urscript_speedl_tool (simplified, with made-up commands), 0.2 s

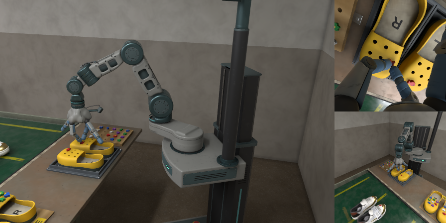R -395 644 1246, 0 100 0, -52 0 -86, 2, tips 0 -10 158, 124 0 138, 0 11 158, -124 0 138. Base. Camera 722, 1 37 93, 100 -2 0

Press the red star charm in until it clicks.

speedl(in_tool([0.000, 0.000, 0.000, 0.00, 0.00, 0.00]), a=5)
rq_move(255)
set_thumb([0.000, -0.008, -0.004])
set_index([0.000, 0.000, 0.000])
set_middle([0.000, 0.004, -0.005])
set_ring([0.000, 0.000, 0.000])
set_base([0.000, 0.000, 0.00])
